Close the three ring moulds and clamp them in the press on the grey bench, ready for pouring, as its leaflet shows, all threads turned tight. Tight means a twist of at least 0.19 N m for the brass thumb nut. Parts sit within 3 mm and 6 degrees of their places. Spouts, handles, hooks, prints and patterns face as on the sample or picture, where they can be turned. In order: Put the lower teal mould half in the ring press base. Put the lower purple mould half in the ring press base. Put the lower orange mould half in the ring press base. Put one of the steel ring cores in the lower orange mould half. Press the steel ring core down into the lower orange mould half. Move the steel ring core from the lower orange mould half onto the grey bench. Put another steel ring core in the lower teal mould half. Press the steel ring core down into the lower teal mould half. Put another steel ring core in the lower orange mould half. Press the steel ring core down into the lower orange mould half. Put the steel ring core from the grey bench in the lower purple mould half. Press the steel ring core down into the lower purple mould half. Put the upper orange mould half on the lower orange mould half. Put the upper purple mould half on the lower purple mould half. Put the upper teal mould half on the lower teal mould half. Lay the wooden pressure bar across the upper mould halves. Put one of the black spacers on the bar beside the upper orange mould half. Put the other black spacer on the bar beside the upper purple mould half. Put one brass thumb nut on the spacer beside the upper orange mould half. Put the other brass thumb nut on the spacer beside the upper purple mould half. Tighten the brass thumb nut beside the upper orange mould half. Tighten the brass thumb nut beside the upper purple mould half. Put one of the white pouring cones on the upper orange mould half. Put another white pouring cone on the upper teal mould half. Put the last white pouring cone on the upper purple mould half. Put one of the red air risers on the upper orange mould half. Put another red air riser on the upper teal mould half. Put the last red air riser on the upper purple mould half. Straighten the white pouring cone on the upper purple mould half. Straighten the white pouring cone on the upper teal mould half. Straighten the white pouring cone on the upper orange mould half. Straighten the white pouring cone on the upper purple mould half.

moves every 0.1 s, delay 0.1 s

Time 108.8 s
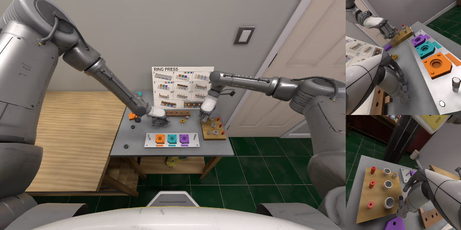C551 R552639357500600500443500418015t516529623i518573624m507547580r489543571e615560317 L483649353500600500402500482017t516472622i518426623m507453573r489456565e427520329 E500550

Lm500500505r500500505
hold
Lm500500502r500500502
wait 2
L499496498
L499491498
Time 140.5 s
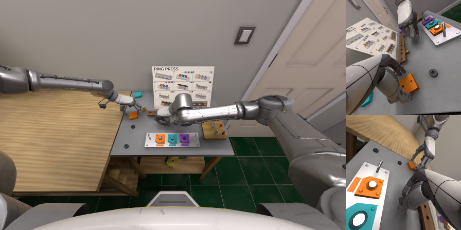C551 R490643349501600501406500533004t517537622i518566623m507547574r489544566e597581322 L436642372500600500404500471061t512488634i525411636m507410635r489457572e377539306 E500550

R537491473499482500500
R537492473499482499500t500507498m500500497r500501497
R537493473499482499500e527462492
R536494473499482500500t500507498m500500497r500501498
R532497476499482500500
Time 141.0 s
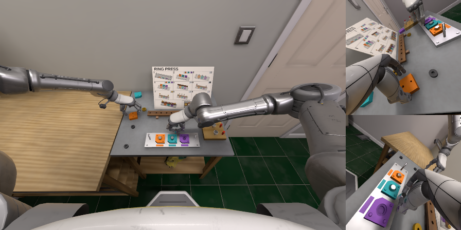C551 R509639336500600501400500500004t517537622i518566623m507547570r489545562e614565318 L436642372500600500404500471061t512488634i525411636m507410635r489457572e377539306 E500550

R526500481499483500500
R516504488499486499500t500507498m500501499r500501499
R508507493499489499500
R503505497499493500500
hold
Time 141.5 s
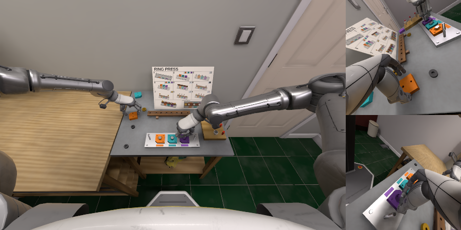C551 R519641329500600501403500474004t517537622i518566623m507548568r489547560e620555315 L436643372500600500404500471061t512488634i525411636m507410635r489457572e377539306 E500550

hold
hold
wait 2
R499500499
hold
hold
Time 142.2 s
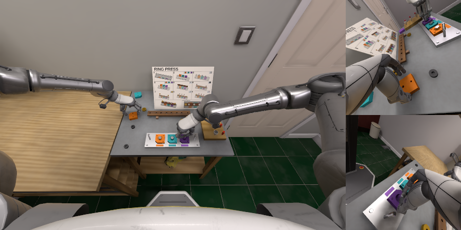C551 R518641329500600500404500473004t517537622i518566623m507548568r489547560e619555316 L436643372500600500404500471061t512488634i525411636m507410635r489457572e377539306 E500550

hold
R501503499
R501506499
R501506500
R500504500
R500502499
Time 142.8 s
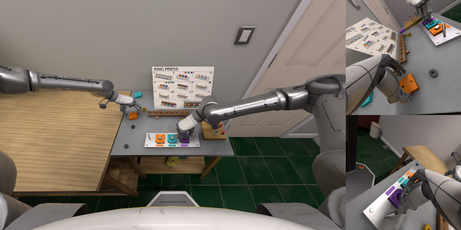C551 R518644329500600500404500473004t517537622i518566623m507548568r489547560e619557316 L436643372500600500404500471061t512488634i525411636m507410635r489457572e377539306 E500550

R501502498
hold
hold
R500502499
hold
hold
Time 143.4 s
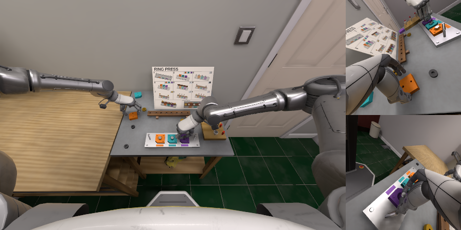C551 R518644329500600500404500473004t517537622i519565623m507548568r489547560e618557316 L436643372500600500404500471061t512488634i525411636m507410635r489457572e377539306 E500550

R501499498
R501498498
hold
hold
R501500499
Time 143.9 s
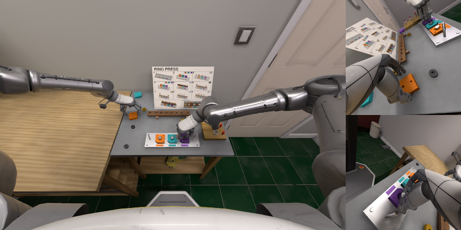C551 R519644329500600500404500473004t517537622i518566623m507548568r489547560e619557316 L436643372500600500404500471061t512488634i525411636m507410635r489457572e377539306 E500550

R501501499
R500502499
hold
hold
R501500499
R501498499
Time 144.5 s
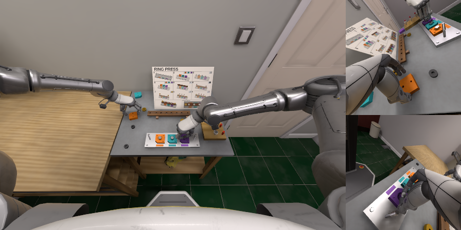C551 R519644329500600500404500473004t517537622i519565623m507548568r489547560e619557316 L436643372500600500404500471061t512488634i525411636m507410635r489457572e377539306 E500550

hold
hold
R500500499
R500501499
R501502499
R501502499
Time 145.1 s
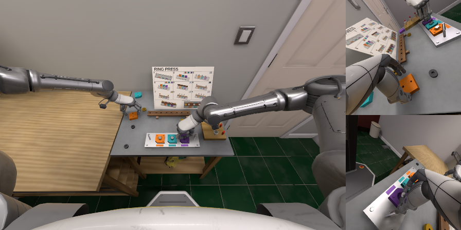C551 R519644329500600500404500473004t517537622i518565623m507548568r489547560e619557316 L436642372500600500404500471061t512488634i525411636m507410635r489457572e377539306 E500550

hold
hold
R500499499
R500497500
hold
R500499499
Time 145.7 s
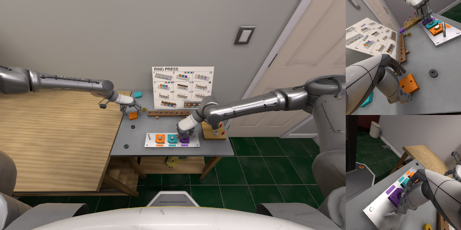C551 R519644329500600500404500473004t517537622i518566623m507548568r489547560e619557316 L436643372500600500404500471061t512488634i525411636m507410635r489457572e377539306 E500550

R500501498
R500502498
hold
R500502499
hold
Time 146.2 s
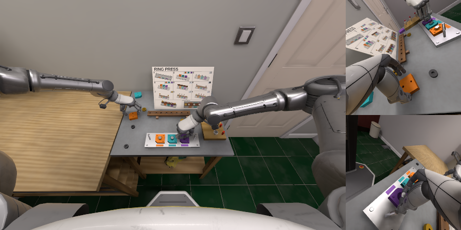C551 R519644329500600500404500473004t517537622i519565623m507548568r489547560e619557316 L436642372500600500404500471061t512488634i525411636m507410635r489457572e377539306 E500550

hold
R501499498
R502497497
hold
hold
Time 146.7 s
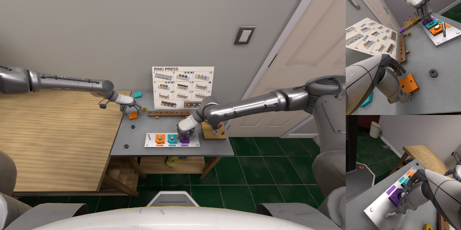C551 R519644329500600500404500473004t517537622i518566623m507548568r489547560e619557316 L436643372500600500404500471061t512488634i525411636m507410635r489457572e377539306 E500550

R500500498
R500502499
R500502499
hold
hold
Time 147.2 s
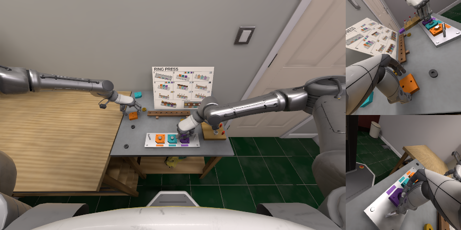C551 R519644329500600500404500473004t517537622i519565623m507548568r489547560e619557316 L436642372500600500404500471061t512488634i525411636m507410635r489457572e377539306 E500550

R499499499
R498497499
hold
R500499498
R500501498
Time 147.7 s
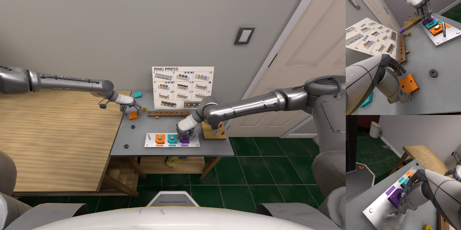C551 R518644329500600500404500473004t517537622i518566623m507548568r489547560e619557316 L436643372500600500404500471061t512488634i525411636m507410635r489457572e377539306 E500550

R500502499
R500502499
hold
hold
R501499500
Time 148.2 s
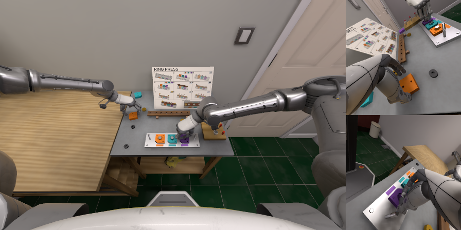C551 R518644329500600500404500473004t517536622i519565623m507548568r489547560e618558316 L436643372500600500404500471061t512488634i525411636m507410635r489457572e377539306 E500550

R502497502
hold
R501499500
R501501499
R501502498
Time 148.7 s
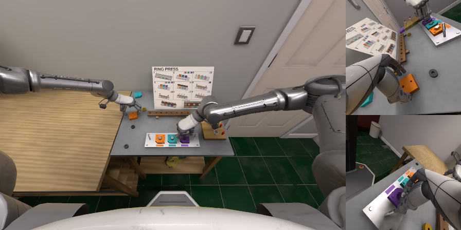C551 R519644329500600500404500473004t517537622i518566623m507548568r489547560e619557316 L436643372500600500404500471061t512488634i525411636m507410635r489457572e377539306 E500550

R500502498
R500502499
hold
hold
R501497499e498495502 L502493497500502500500t501495500i500503500m500504500
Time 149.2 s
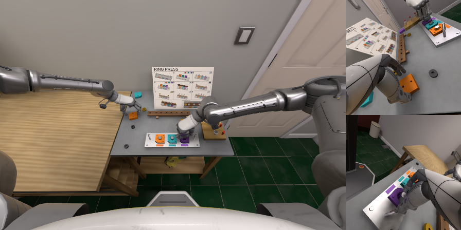C551 R519644330500600500404500473004t517537622i519565623m507548568r489547560e619558316 L436643372500600500404500471061t512488634i525411636m507410635r489457572e377539307 E500550

R500493499 L506487495500505500500t501491500i500507500m500507500
R500487497 L513484489501507500500t502489500i500510500m500510500
R500482496 L521484482500509500500t502489500i500511500m500511500
R500482497 L528484476500509500500t502490500i500511500m500511500
R500486498 L534484472500509500500t502490500i500511500m500511500e508485505
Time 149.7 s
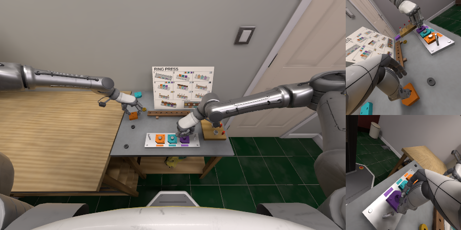C551 R519639329500600500404500473004t517537622i518566623m507548568r489547560e619553316 L443636366500600500402500482038t514476634i525422636m507422635r489457572e376536305 E500550

R500490499t500507498 L536484470500509500500t501491500i500506500m500505500e511483507
R501493499t500507498 L537485469500509500500t501497500i500506500m500505500e512486508
Rt500507498 L535486470499509500500t500497500m500504500e513486508
Rt500507498 L533486472499509499500t500498499i500504499m500503499r500500499e514489509
Rt500507498 L528488476500510499500t500499500i500501500m500501500r500500499
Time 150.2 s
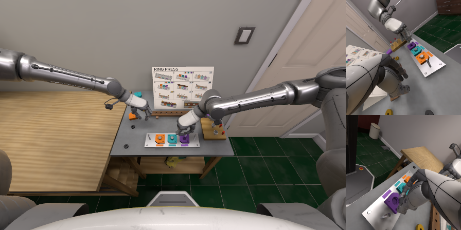C551 R519635329500600500404500473004t517537622i518566623m507548568r489547560e620550316 L461628351499600500400499499019t516467634i526433636m507432636r489457571e381526308 E500550

Rt500507498 L523490480500510500500t500499500m500501500r501500500
Rt500507498 L516493485499509500500r500500501
Rt500507498 L511495489499508499500
Rt500507498 L506497494500505499500
Rt500507498
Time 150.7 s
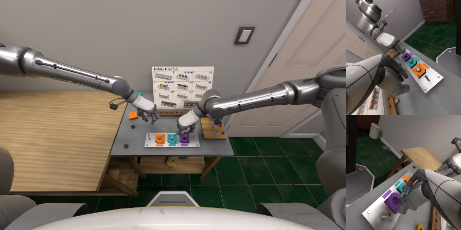C551 R518635329500600500404500473004t517537622i518566623m507548568r489547560e620550316 L471624343500600500401500515016t516465634i526433636m507434635r489457572e385524311 E500550

R500499499t500507498
Rt500507498
Rt500507498
Rt500507498
Rt500507498 L500500499
Rt500507498
Rt500507498
Rt500507498 L500499499
Rt500507498
Rt500507498
R500504499t500507498
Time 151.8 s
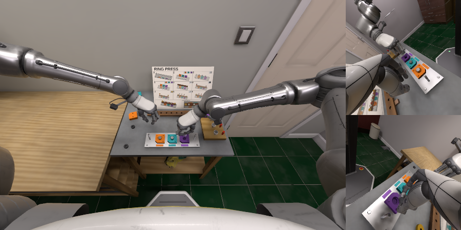C551 R519635329500600500404500473004t517537622i518566623m507548568r489547560e620550315 L471624343500600500401500516016t516465634i526433636m507434635r489457572e386524311 E500550

R500512499t500507498
R500517499t500507497
R501518499t500507497
R501515498t500507498
R500508499t500507498
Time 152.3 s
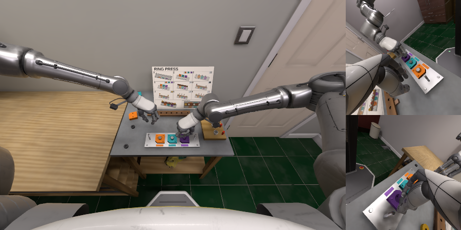C551 R519641329500600500404500473004t517537622i518566623m507548568r489547560e619555316 L471624343500600500401500516016t516465634i526433636m507434635r489457572e386524311 E500550

R500503499t500507498
R500502499t500507498
R500502499t500507498
Rt500507498
R500501499t500507498
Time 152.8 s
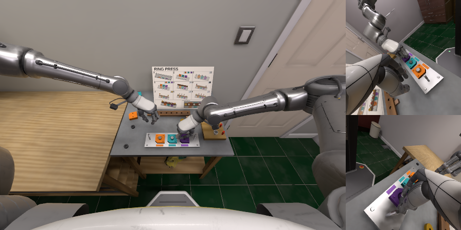C551 R519644329500600500404500473004t517537622i518566623m507548568r489547560e619557316 L471624343500600500401500516016t516465634i526433636m507434635r489457572e386524311 E500550

Rt500507498
Rt500507498
Rt500507498
Rt500507498
Rt500512495i502488495m500500501r500500501
Rt501520492i503482491
R500501499t502521491i504480490
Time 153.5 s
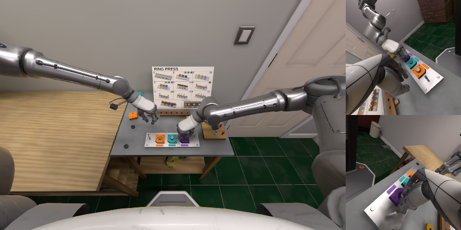C551 R519645329500600500404500473004t517537622i518565623m507548568r489547560e619557316 L471624343500600500401500516016t516465634i526433636m507434635r489457572e386524311 E500550

R500502499t501521492
R500503499t501521492m500500499r500500499
R500504499t502521491
R500505499t502521491
Rt502521491
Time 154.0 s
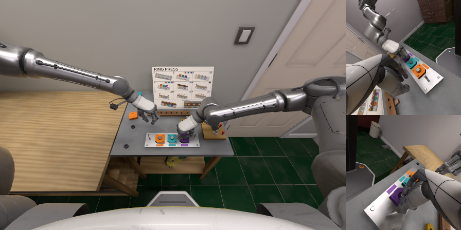C551 R519645329499600500404499473003t518537622i519565623m507548568r489547560e619558316 L471624343500600500401500516016t516465634i526433636m507434635r489457572e386524311 E500550

Rt502521492 L500500500
Rt502521492
Rt502521492
R501503499t501511496i502490496 L500499499
R501501499t500500499i500499500
R501500499t500499500i500501500
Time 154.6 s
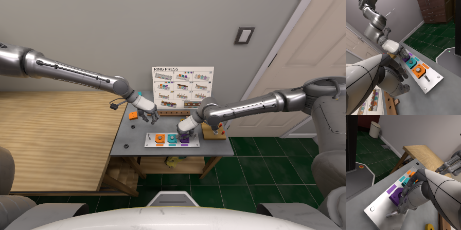C551 R519645329499600500404499474003t518537621i519565622m507548568r489547560e618558316 L471624343500600500401500516016t516465634i526433636m507434635r489457572e386525312 E500550

hold
R500499498t500499500i500501500
Ri500501500
R500495499t499495500i499505500m500500501r500500501 L503497498500501500500
R500487499t499494501i499507501m500499506r500498505e501488501 L508494496500504500500
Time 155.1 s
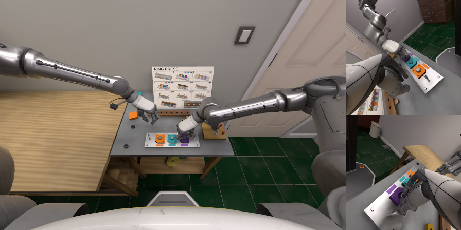C551 R519645329500600500404500473007t517534621i519566622m507548568r489547560e619558316 L471624343500600500401500516016t516465634i526433636m507434635r489457572e385524311 E500550

R503476499500501500500i499506501m500498508r500497507 L516495493500506500500
R507468500500503500500t500498501i500502501m500498508r500497507 L526499490500507501500e522499516
R517465502500505500500m500500506r500499506 L537503487500507501500e530500521
R530467505500505500500m500501505r500500504 L545507484500507500500e537503524
R541474508500505499500r500500503 L548510483500507500500e543505525
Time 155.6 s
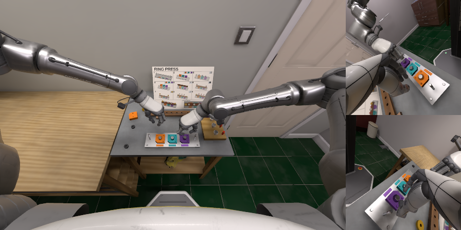C551 R523632330500600501403500478014t516529622i518572623m507546577r489543568e624548313 L482624339500600500403500526016t516465634i526433636m507434635r489457572e394524317 E500550

R548480509500505499500 L549512482500507500500e548506524
R551486510500505500500 L549512482501508499500e548508521
R552489510500505500500 L548512483501508499500e548510518
R551490510499504499500 L544513484500507499500
R550491511499504499500 L537513486500507499500
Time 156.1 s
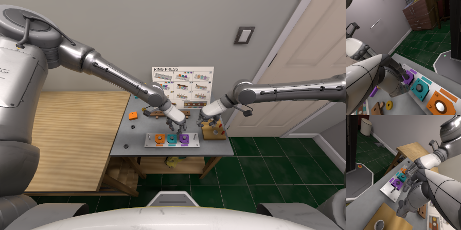C551 R548622335499600501401499487015t516529622i518572624m507547580r489543571e638537295 L508630331499600500408499540016t516465634i526433636m507434635r489457572e419525329 E500550

R545494510500505499500 L526513489500506499500
R539497508500505499500 L515513493501505500500
R529500506500505498500 L506511496501504500500
R519504503500505498500 L501509498
R509505502500504499500 L499507499500500499500
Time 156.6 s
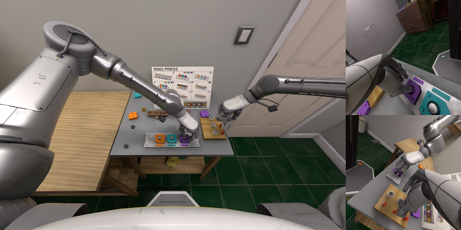C551 R570620340500600501400500496015t516529622i518572624m507547580r489543571e646535282 L521638326499600500413499549016t516465634i526433636m507434635r489457572e432534333 E500550

R503502500 L498505499e502506501
R500500499 L498505500
L498507499
L497509499t500502501
L497512499
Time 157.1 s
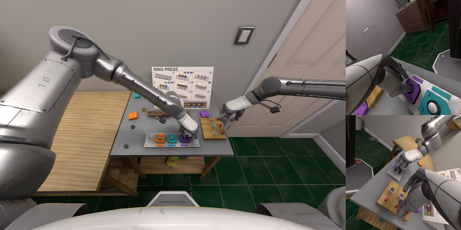C551 R573622341501600501400501499015t516529622i518572624m507547580r489543571e646535281 L521640327499600500413499549014t516464634i526433636m507434635r489457572e433535334 E500550

L497513499t499504501
hold
Lt499506502
Lt499507503
Lt498508503
Lt498509503
Lt498510503
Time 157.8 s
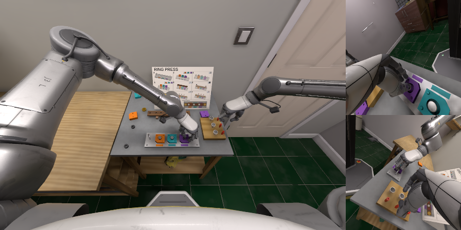C551 R573622342501600501400501499015t516529622i518572624m507547580r489543571e647536282 L521640328498600501413498549013t517462633i526433636m507434635r489457572e434535334 E500550

R498499501 Lt498510503
Lt498511503
Lt498512503
hold
Lt498513503
R499499500
L497510498t497514503
L498506498
L498501498t497514503
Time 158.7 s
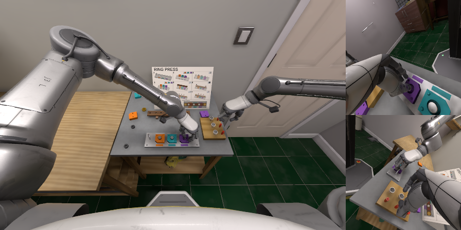C551 R573622342501600501400501499015t516529622i518572624m507547580r489543571e646536282 L522640327498600501413498549014t516463634i526433636m507434635r489457572e434535334 E500550

L498497498t498514502
L497492499500498499500t497515501i500497500m500496500
L495486500500495499500t499505499i500493500m500493500e495485497
Re498498503 L487487505500492499500t500500498i500490500m500490500e490483496
L477492509500491499500t500500498i500489500m500489500e481487495
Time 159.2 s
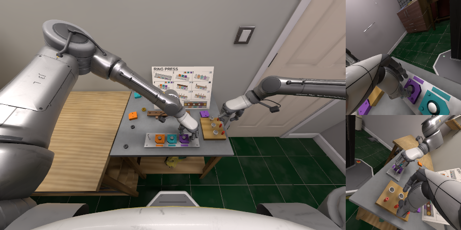C551 R573621341501600501400501499015t516529622i518572624m507547580r489543571e646535281 L521636327499600500411499546034t513480636i526430636m507430635r489457572e432530333 E500550

L466496516500490500500t500504499i500489500m500488500
L459499521500489500500t499508499i500489499m500488500
L454501523500489500500t499508500i500490500m500490500
L452501524500490500500i500494500e457508488
L452502524500490500500i500497500
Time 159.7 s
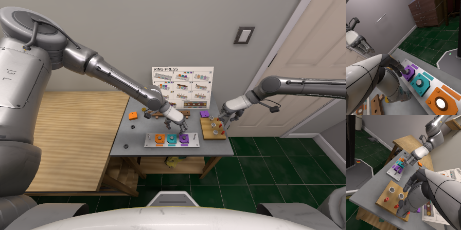C551 R573621341501600501400501499015t516529622i518572624m507547580r489543571e646534281 L502634336500600500404500528056t513485634i526413635m507413635r489457572e415526328 E500550

L453502524500490500500
L452502524500490501500
L452502524500489501500e467509483
L452502525500489501500e471508483
L453502524500490500500e473509483
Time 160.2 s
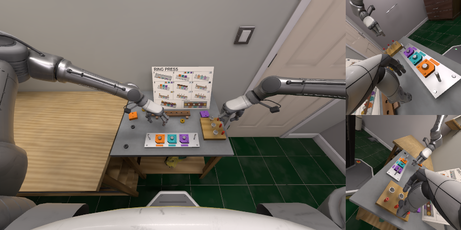C551 R573621341501600501400501499015t516529622i518572624m507547580r489543571e646534281 L477636350500600500400500509062t512488634i526410635m507410635r489457572e393531319 E500550

L453502524500490500500
L452502524500490501500
L453503524501490501500
L455503523501489500500e486509489
R500499499 L461505520500489500500
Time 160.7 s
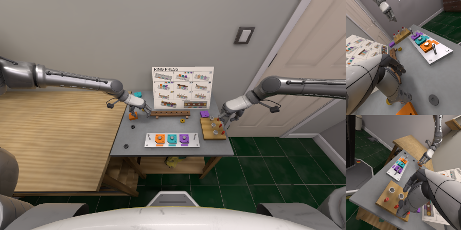C551 R573621341501600501400501499015t516529622i518572624m507547580r489543571e647534281 L451637364500600500401500490062t512488634i526410635m507410635r489457572e380537309 E500550

L467506517500490500500
L478508511500491501500
L488510505501492501500
L496508501501495500500
hold
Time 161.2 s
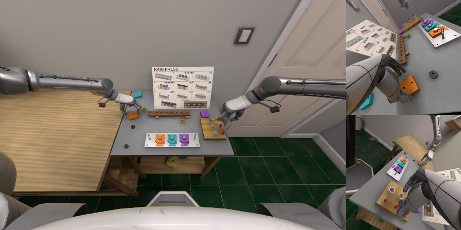C551 R573621341501600501400501499015t516529622i518572624m507547580r489543571e647534281 L436642372500600499404500472062t512488634i526410635m507410635r489457572e376540306 E500550

hold
hold
Rt500499502i499503503m500500502
Rt498491508i500513510m499502517
Rt495476512i503528512m498517539
Rt494467509i506530508m499551550
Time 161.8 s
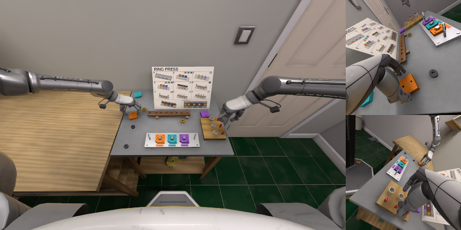C551 R573621341501600501400501499023t515524628i517581631m507547590r489543571e647534281 L436642372500600500404500470062t512488634i526410635m507410635r489457572e376540306 E500550

Rt495471503i507525501m501555537
Ri505513499m502548516
Rt499492498i503507499m501525502
hold
Rt500501500i501498501m500499500
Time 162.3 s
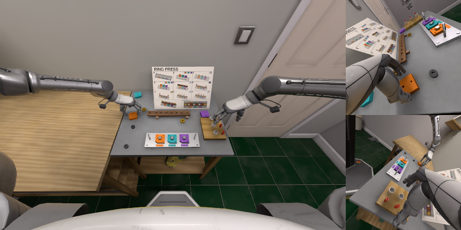C551 R573621341501600501400501499104t509491633i525613635m507611635r489543571e647534281 L436642372500600500404500470062t512488634i526410635m507410635r489457572e376540306 E500550

R497502503500499500500t501505500i500493500m500492500 L500504499
R494505510500497500500t501509500i500490500m500489500 L500510499
R490509519500496500500t502510500i500490499m500489500 L499512499
R486512526500497500500t502510500i500490500m500489500 L499509499
R489509520500498500500t502511500i500490500m500489500 L500505499500500501500e501509502
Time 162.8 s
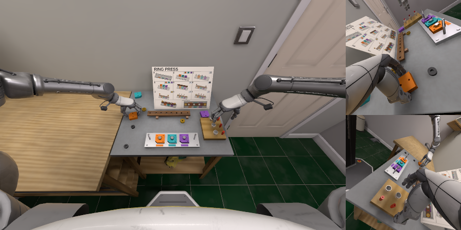C551 R570624347501600500400501495084t510501633i526601635m507600635r489543571e644537287 L435647372500600500405500470062t512488634i526410635m507410635r489457572e376543306 E500550

R495503508t501506500m500495500 Le494518495
Rt501506500i500495500m500495500e498503504 Le489527489
Rt500506501i500497501 Le488531486
Rt500501500i500499500m501500500 Le490533486
Rt500503500i500498500m500499500e497499504 Le494535489
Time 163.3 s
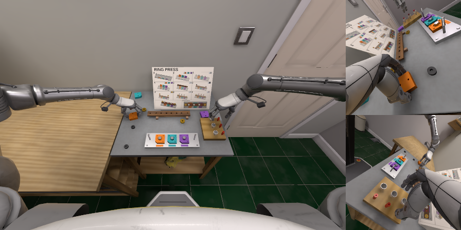C551 R568626351501600500400501494063t512512634i525591636m506590635r489543571e641541292 L436648372499600500404499470062t512488634i526410635m507410635r489457572e372553302 E500550

Rt501514499i500493499m500493499r500500498 Le496535489
Rt500500501i500499500m500499500r501500500 Le497537487
Rt500498500r500500501 Le500539488
Rr500500501 Le503540488
Le507541490
